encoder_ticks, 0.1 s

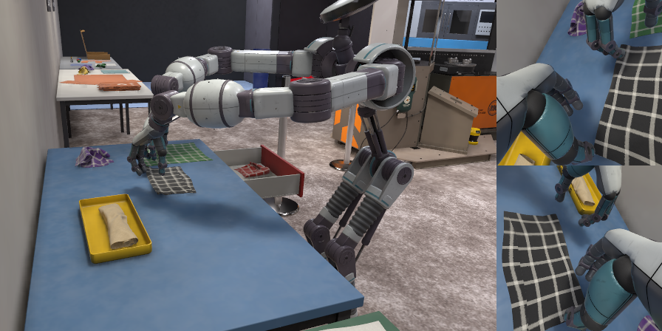R joints 115 39 -99 86 89 -51 0, 832 -110 939, -7 -11 -99, 67 73 -12, 59, tips 21 18 153, 30 98 155, 6 98 155. L joints 113 31 -95 74 91 -53 -5, 886 80 936, -8 10 -99, -68 72 13, 60, tips 21 -18 153, 30 -98 154, 5 -98 155. Torso joints 452. Base. Camera 1093 1460 1433, -36 -88 -33, -93 36 4
3362,2489,923,3030,3059,1470,2049,59,21,18,153,30,98,155,6,98,155,3329,2402,971,2889,3081,1441,1996,60,21,-18,153,30,-98,154,5,-98,155,452,0,0,2048

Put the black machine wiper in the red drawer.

3341,2501,945,3044,3104,1477,1937,60,22,17,153,30,98,155,6,99,155,3312,2405,992,2884,3134,1441,1873,60,21,-17,153,30,-98,154,6,-98,155,453,0,0,2048
